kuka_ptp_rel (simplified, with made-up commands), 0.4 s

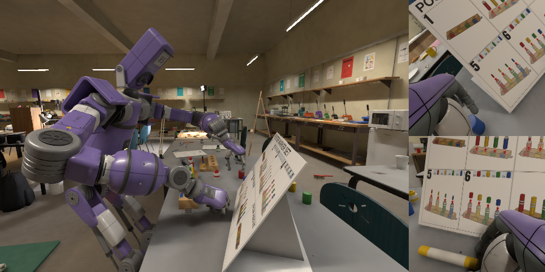R joints 71 67 -71 107 53 -24 66, 511 -199 836, 4 57 -82, 100 -6 0, 19, tips 15 24 124, 15 72 126, 6 43 74, -10 40 66. L joints 103 30 -87 97 49 -63 52, 574 20 903, 0 0 -100, -93 37 0, 30, tips 15 -15 124, 15 -77 125, 7 -43 74, -10 -40 66. Torso joints 421. Base. Camera 568 -798 1181, -16 97 -15, 99 16 -1

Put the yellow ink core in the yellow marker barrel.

R: GRIP(9.6)
R: SET_thumb({thumb_x 0.2, thumb_y 6.7, thumb_z 0.0})
R: SET_index({index_x 0.3, index_y -6.8, index_z 0.1})
L: GRIP(29.6)
